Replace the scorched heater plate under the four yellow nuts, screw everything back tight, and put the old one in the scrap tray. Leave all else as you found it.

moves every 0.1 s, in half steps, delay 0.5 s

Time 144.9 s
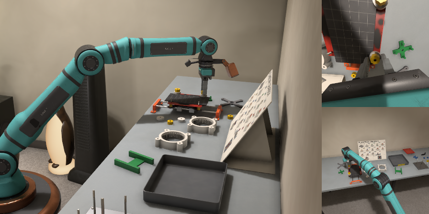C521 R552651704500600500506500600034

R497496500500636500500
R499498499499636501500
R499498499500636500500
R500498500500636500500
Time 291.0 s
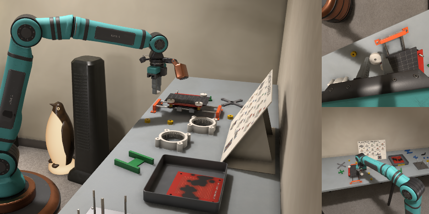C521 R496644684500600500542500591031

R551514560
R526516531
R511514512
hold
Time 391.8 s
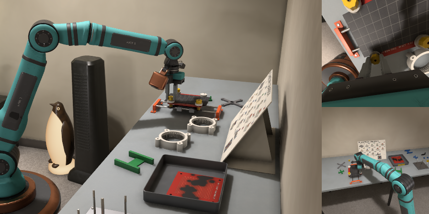C521 R511652680500600500588500452024

hold
R499498501500472500500
R499496501500428500500
R499496501500388500500
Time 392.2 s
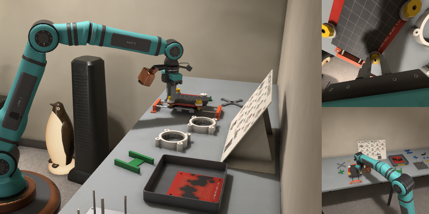C521 R511652680500600500548500412024

R497496500500368500500
R497498500500364500500
R497498500501364499500
R499498499501364499500
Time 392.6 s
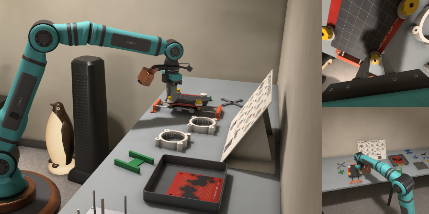C521 R511652680500600500548500412034

R499498499500364497500
R499496499499364499500
R497496500499364499500
R497496500500364500500
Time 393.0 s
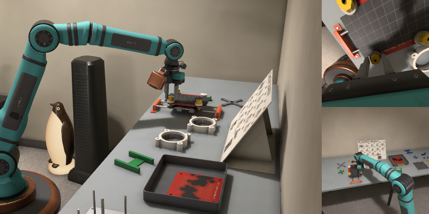C521 R511652680499600500593501464034

R497498500501364499500
R499498499501364499500
R499498499501364499500
R499498499500364500500
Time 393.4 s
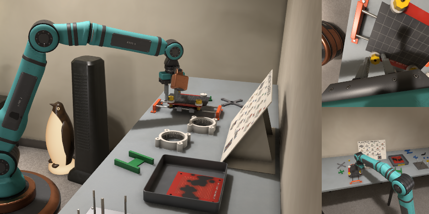C521 R511652680500600500591500542034

R497498500500364500500
R499498501500364500500
R497496500500364500500
R499496499500364500500
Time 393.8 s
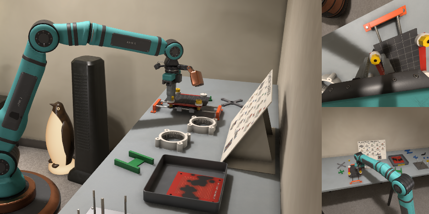C521 R511652680500600500533500595034

R499496499500364500500
R499498499501364501500
R499498499501364501500
R499498499501364501500
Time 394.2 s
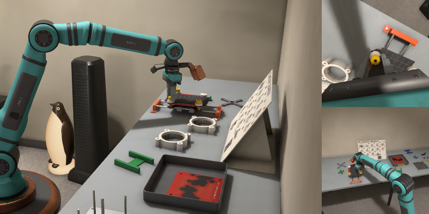C521 R511652680500600500454500589034

R499498501500364500500
R499496501500364500500
R499498501500364500500
R499496499500364500500
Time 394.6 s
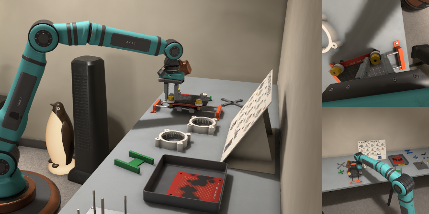C521 R511652680500600499404500529034

R499498499500380500500
R499498499499422501500
R497498500499464501486
hold
